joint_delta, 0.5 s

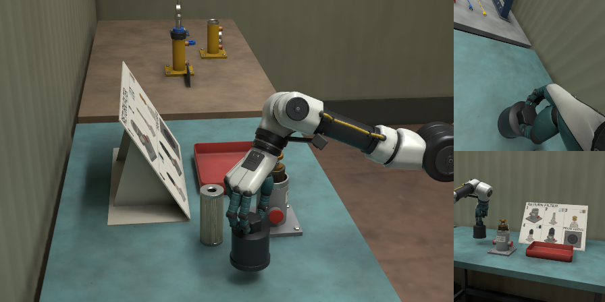R joints 49 -6 64 22 -85 -44, 642 -99 136, 0 0 -100, 64 77 0, 38, tips 15 20 124, 24 73 125, 6 73 126, -10 43 56, -22 42 51. Torso joints 382. Base. Camera 665 947 783, 2 -90 -43, -100 -4 2

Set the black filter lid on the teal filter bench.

R497493488491518502485t503528492i498486497m500486495r500500500l500500500 B500500500
